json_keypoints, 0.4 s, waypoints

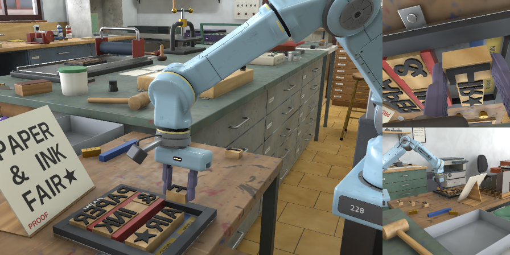R 561 -310 57, 13 2 -99, -20 98 -1, 41. Base. Camera 1044 132 388, -74 -60 -30, -63 78 0
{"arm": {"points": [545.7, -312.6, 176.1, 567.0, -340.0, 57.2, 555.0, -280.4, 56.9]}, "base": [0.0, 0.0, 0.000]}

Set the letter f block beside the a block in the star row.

{"arm": {"points": [547.0, -310.3, 174.2, 567.8, -334.8, 55.4, 557.7, -280.8, 55.2]}, "base": [-0.1, 0.0, 0.000]}
